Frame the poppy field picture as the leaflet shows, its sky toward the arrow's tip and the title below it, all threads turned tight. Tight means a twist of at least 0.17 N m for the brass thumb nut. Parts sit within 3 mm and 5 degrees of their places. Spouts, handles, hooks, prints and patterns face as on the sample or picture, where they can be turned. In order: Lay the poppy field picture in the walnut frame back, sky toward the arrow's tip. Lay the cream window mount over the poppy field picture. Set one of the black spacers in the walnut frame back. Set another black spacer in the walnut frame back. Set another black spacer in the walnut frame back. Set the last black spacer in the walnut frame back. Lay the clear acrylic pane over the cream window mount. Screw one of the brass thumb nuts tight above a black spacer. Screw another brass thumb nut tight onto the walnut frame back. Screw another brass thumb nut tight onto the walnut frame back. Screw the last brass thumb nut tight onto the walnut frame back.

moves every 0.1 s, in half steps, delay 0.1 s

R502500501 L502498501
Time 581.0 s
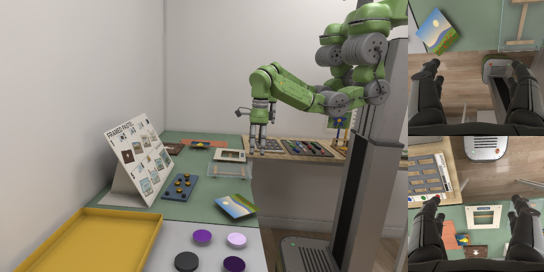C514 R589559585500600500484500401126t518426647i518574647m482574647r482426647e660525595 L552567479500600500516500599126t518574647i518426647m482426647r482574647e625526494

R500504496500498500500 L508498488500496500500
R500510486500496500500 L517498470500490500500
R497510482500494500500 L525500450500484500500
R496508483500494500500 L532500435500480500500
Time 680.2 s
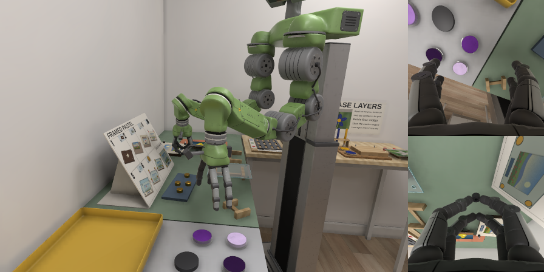C514 R476596551502595531400501504011t518488647i518514647m482506644r482493644e543555561 L509584414500600500467500595126t518574647i518426647m482426647r482574647e566543461

R484502613506548499500
R484502613508546498500
R486502607508544498500
R487500598508540498500
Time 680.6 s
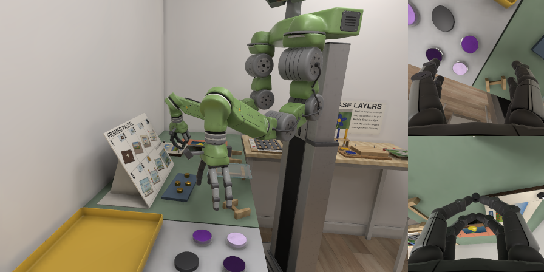C514 R472597574515594532407502537011t518487646i518513646m482506644r482493644e538553567 L509584414500600500467500595126t518574647i518426647m482426647r482574647e566543461

R491500577507530500500
R494500551506520502500
R497500527504510500500t500506498i500491497m500498499r500502499
R499498513503506499500t500504499i500494498m500501500r500499500
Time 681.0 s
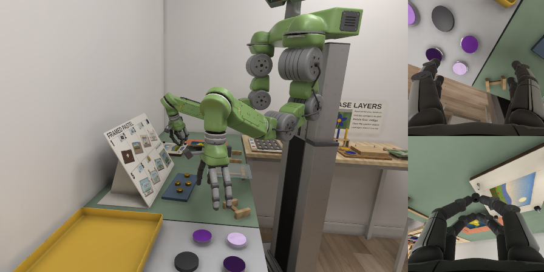C514 R470597588522592532417501555011t518487646i518513646m482506644r482493644e533551571 L509584414500600500467500595126t518574647i518426647m482426647r482574647e566543461

R501498506t500503499m500502500r500498500
Ri500494498
hold
hold
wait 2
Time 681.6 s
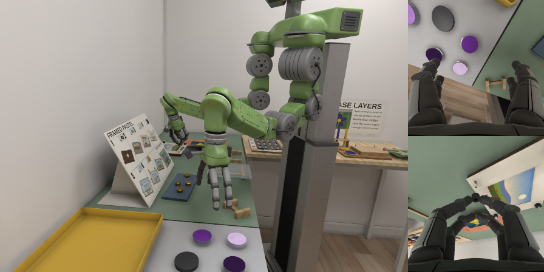C514 R470597589523592532417501556012t518486647i518514647m482508644r482491644e532551572 L509584414500600500467500595126t518574647i518426647m482426647r482574647e566543461

R503500499
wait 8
R502512501
R499524502e500512500
R499530502e500510500
R501528503
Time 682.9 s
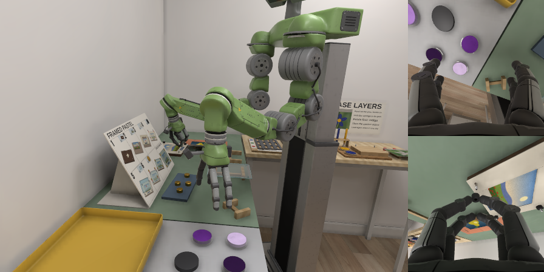C514 R470600589523592532417501556012t518486647i518514647m482508644r482491644e532552572 L509584414500600500467500595126t518574647i518426647m482426647r482574647e566543461

R502526501
R502520501
R503518499
R503518499
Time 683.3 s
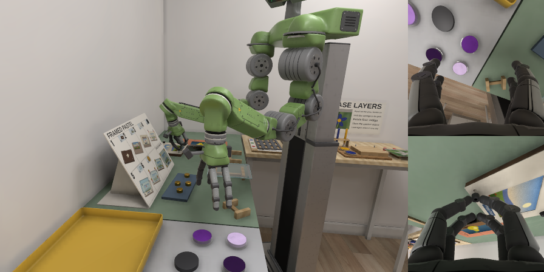C514 R469604589523592532418501557012t518486647i518514647m482508644r482491644e532555572 L509584414500600500467500595126t518574647i518426647m482426647r482574647e566543461

R502514501
R502506501
R502502501
hold
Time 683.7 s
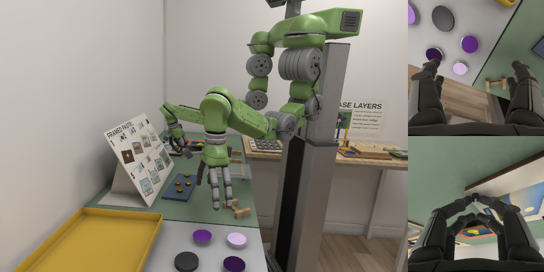C514 R469608589523592532417501556012t518486647i518514647m482508644r482491644e532557572 L509584414500600500467500595126t518574647i518426647m482426647r482574647e566543461

hold
hold
hold
Rt500503499i500496499
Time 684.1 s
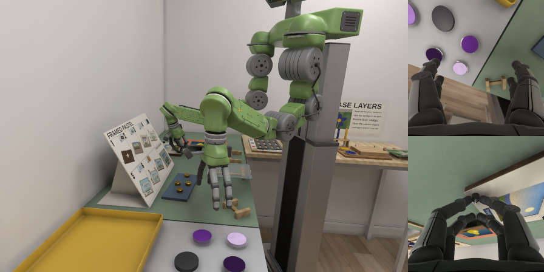C514 R470608589523592532417501556012t518486647i518514647m482508644r482491644e532557572 L509584414500600500467500595126t518574647i518426647m482426647r482574647e566543461

Rt500501500i500499500
Rt500499500i500501500
Rt500499500i500501500m500502500r500498500
Rt500498500i500502500m500503500r500497500
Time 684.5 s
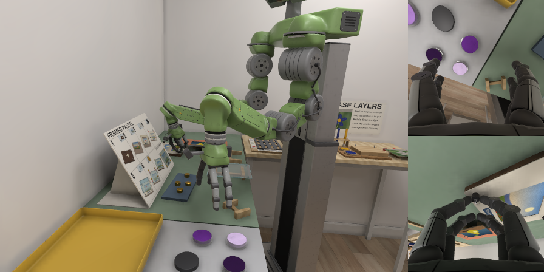C514 R470608589523592532417501556014t518485647i518515647m482508644r482491644e532557572 L509584414500600500467500595126t518574647i518426647m482426647r482574647e566543461

Rt500497500i500503500m500504500r500496500
Rt500495500i500507500m500507501r500493501
Rt500495500i500508500m500508502r500492502
Ri500507500m500508502r500493502
